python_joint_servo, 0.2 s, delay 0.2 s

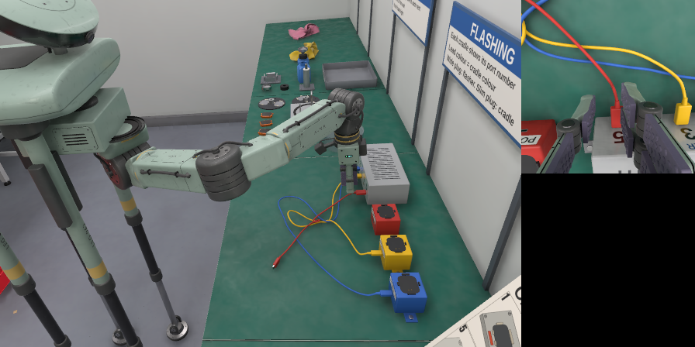R joints 41 104 -89 86 102 -88 50, 809 36 865, 8 1 -100, 8 100 2, 25. Torso joints 580. Base. Camera 653 -841 1525, -8 82 -57, 99 4 -9
arm.servo_j([0.708, 1.822, -1.552, 1.497, 1.772, -1.543, 0.873])
arm.gripper.move(0.025)
torso.move(0.580)
base.move(0.000, 0.000, 0.000)

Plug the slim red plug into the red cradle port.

arm.servo_j([1.058, 1.888, -1.491, 1.974, 1.588, -1.289, 1.433])
arm.gripper.move(0.035)
torso.move(0.579)
